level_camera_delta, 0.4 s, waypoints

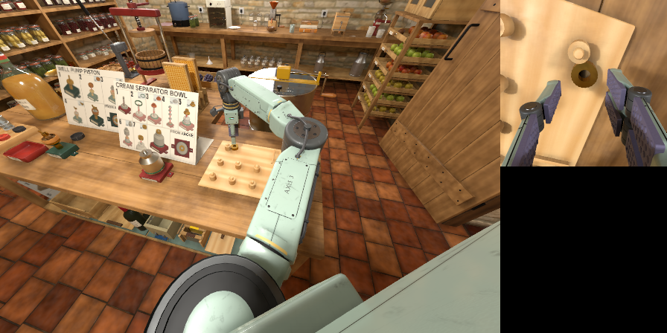R -75 474 610, -1 100 -1, -6 1 100, 48. Base. Head -22 48. Camera 557, 0 74 67, 100 0 0

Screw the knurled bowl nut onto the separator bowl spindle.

R500549501501500499500 B500500500 E501500
